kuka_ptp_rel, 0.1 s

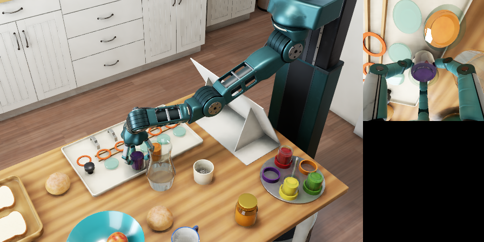R joints 15 59 42 -40 -99 -95, 613 -216 61, 0 0 -100, 29 96 0, 51, tips 0 -34 152, 30 17 152, -29 17 152. Torso joints 544. Base. Camera 1209 698 1155, -51 -57 -65, -74 67 0

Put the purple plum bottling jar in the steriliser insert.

PTP_REL {A1 -0.03, A2 0.22, A3 1.95, A4 -0.29, A5 -1.65, A6 -1.41}
GRIP(34.0)
SET_thumb({thumb_x 0.0, thumb_y 6.1, thumb_z -3.7})
SET_index({index_x -5.7, index_y -3.4, index_z -5.7})
SET_middle({middle_x 5.6, middle_y -3.3, middle_z -5.6})
